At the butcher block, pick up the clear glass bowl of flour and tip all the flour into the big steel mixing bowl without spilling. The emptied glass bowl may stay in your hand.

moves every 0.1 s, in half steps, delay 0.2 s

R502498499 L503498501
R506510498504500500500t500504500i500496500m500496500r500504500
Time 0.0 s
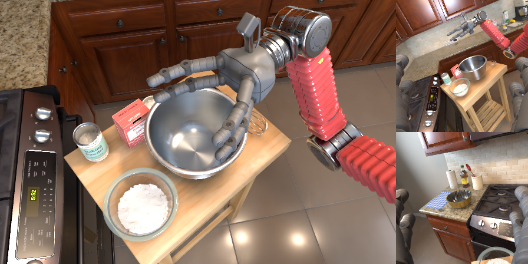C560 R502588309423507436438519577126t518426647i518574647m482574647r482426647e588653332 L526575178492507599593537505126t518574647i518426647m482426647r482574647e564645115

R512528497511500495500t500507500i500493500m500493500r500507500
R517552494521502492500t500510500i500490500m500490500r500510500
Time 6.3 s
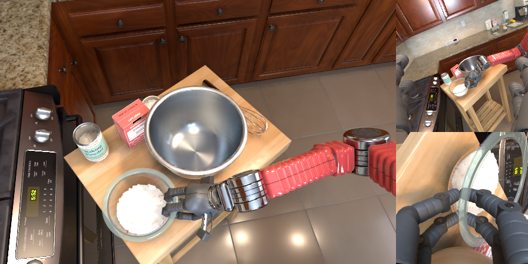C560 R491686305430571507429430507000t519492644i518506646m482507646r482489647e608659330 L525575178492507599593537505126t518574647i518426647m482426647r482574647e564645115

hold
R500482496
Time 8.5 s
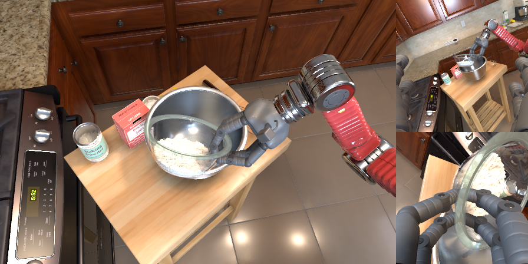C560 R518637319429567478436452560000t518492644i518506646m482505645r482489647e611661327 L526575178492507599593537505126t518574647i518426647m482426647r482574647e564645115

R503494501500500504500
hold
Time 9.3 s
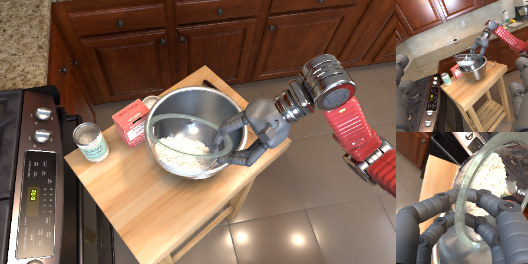C560 R518637319429567478436452560000t518492644i518506646m482505645r482489647e612662326 L525575178492507599593537505126t518574647i518426647m482426647r482574647e564645115

Rm500463471r500546463
hold
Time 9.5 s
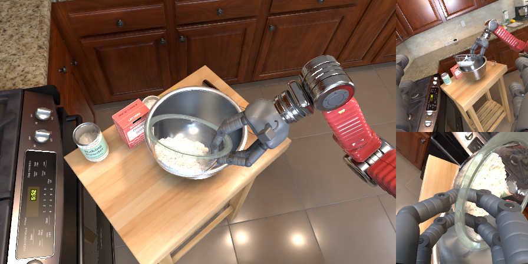C560 R518638319428566478437452560000t518492644i518506646m482505645r482489647e612662326 L525575178492507599593537505126t518574647i518426647m482426647r482574647e564645115

hold
R497492502492504503500
R490490504482508502500
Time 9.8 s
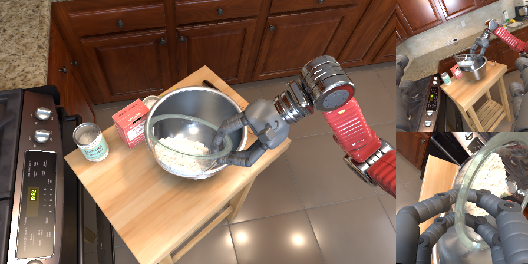C560 R518638319428566478437452560000t518492644i518506646m482505645r482489647e612662326 L525575178492507599593537505126t518574647i518426647m482426647r482574647e564645115

R490490506473512503500
R493492512470514505500
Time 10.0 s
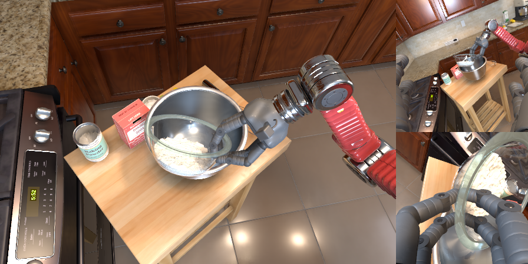C560 R518638319428565476438455564000t518492644i518506646m482505645r482489647e611662326 L526575178492507599593537505126t518574647i518426647m482426647r482574647e564645115

R494492513467514507500
R495492515467512507500
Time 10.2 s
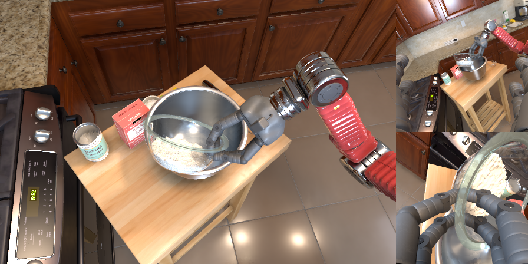C560 R516637320427563473441462571000t518492644i518506646m482505645r482489647e610663325 L525575178492507599593537505126t518574647i518426647m482426647r482574647e564645115

R497494518465510508500
R499494520466510510500e489522469
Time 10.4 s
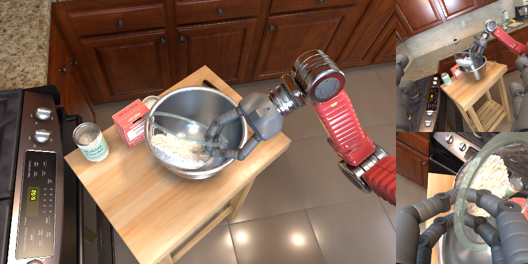C560 R515637322425558469445471579000t518492644i518506646m482504645r482489647e609665323 L526575178492507599593537505126t518574647i518426647m482426647r482574647e564645115

R501488521466510510500e486520471
R503480519467508512500t500521487m500464473r500546462e486514478
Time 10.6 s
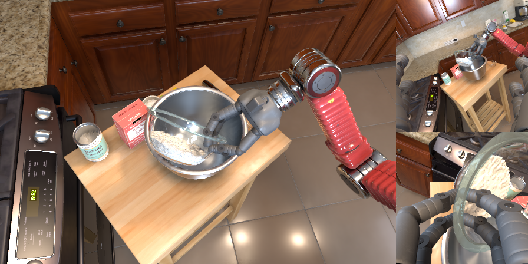C560 R515637324422552464449481584000t518493644i518506646m482504645r482489647e608667320 L525575178492507599593537505126t518574647i518426647m482426647r482574647e564645115

R504478521465508513500e486514478
R505478523465506513500e484512479
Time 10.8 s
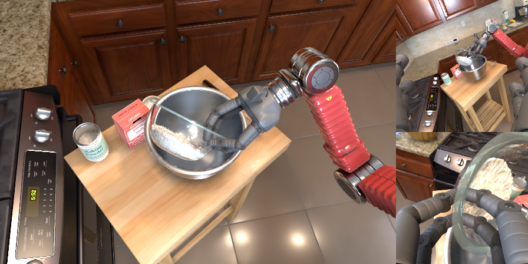C560 R514635326420545460452491587000t518493644i518506646m482504644r482490646e607669317 L525575178492507599593537505126t518574647i518426647m482426647r482574647e564645115

R508480523466504514500e483512477
R509482525466504517500e485512476
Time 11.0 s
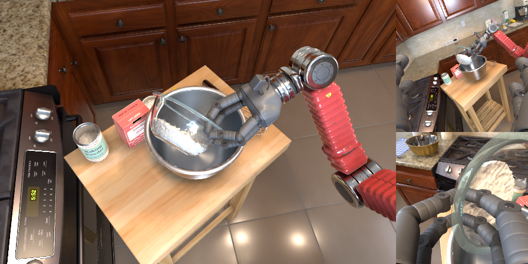C560 R515633328417537457455502589000t519492644i518506645m482504644r482490646e606670315 L526575178492507599593537505126t518574647i518426647m482426647r482574647e564645115

R512484526466502517500m500465475e487514475
R513484525466502517500e484512475
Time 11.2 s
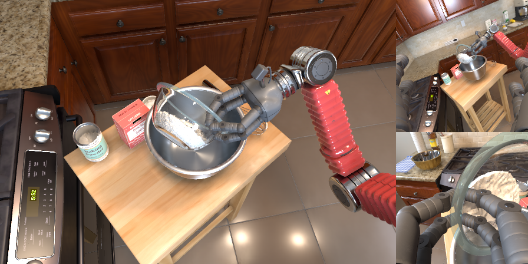C560 R515631331415527454455511589000t519492644i518506645m482504644r482490646e604672313 L525575178492507599593537505126t518574647i518426647m482426647r482574647e564645115

R515486524467500519500e483512473
R515488524468500520500e483512473
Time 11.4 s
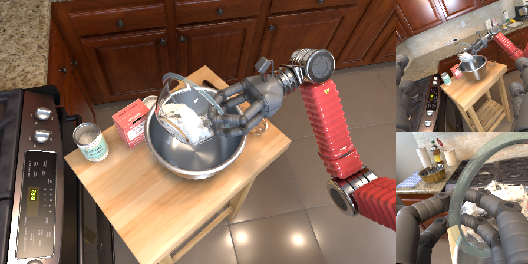C560 R516630334414516452455521587000t519492644i518506645m482503644r482490646e603673311 L525575178492507599593537505126t518574647i518426647m482426647r482574647e564645115

R515490524471500521500t499522487m500467476e481510474
R517492523472498523500e478510474
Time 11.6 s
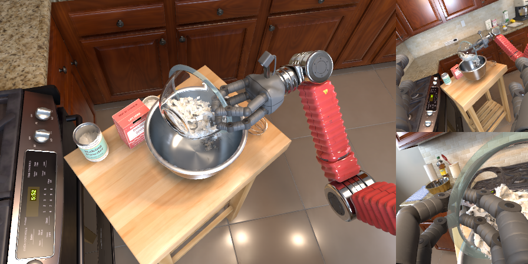C560 R518629336413504451454529584000t519492644i518506645m482503644r482490646e601674308 L525575178492507599593537505126t518574647i518426647m482426647r482574647e564645115

R518494521471496526500e478510474
R518496521471496526500e477508475
